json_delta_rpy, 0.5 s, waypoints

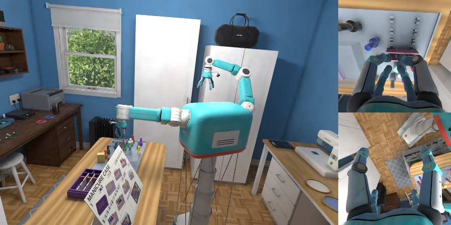R 395 -141 523, 0 0 -100, 0 100 0, 126, tips 0 -73 123, 72 0 123, 0 72 123, -72 0 123. L 453 542 114, -1 1 -100, 92 39 -1, 22, tips 0 17 123, 18 0 123, 0 -18 123, -17 0 123. Base. Camera -978 747 824, 87 -37 -33, -36 -93 8

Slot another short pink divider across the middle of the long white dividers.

{"right": {"position": {"x": -0.3, "y": 0.0, "z": 0.2}, "rotation": {"roll": 0.0, "pitch": -0.1, "yaw": 0.0}}, "left": {"position": {"x": 20.4, "y": -12.2, "z": -10.4}, "rotation": {"roll": 0.2, "pitch": -0.2, "yaw": -3.2}, "thumb": {"thumb_x": 0.0, "thumb_y": 0.1, "thumb_z": 0.0}, "index": {"index_x": 0.0, "index_y": 0.0, "index_z": 0.1}, "middle": {"middle_x": 0.0, "middle_y": 0.1, "middle_z": 0.0}, "ring": {"ring_x": 0.1, "ring_y": 0.0, "ring_z": 0.0}}, "base": {"forward": 0.1, "left": 0.0, "turn_left": 0.0}}
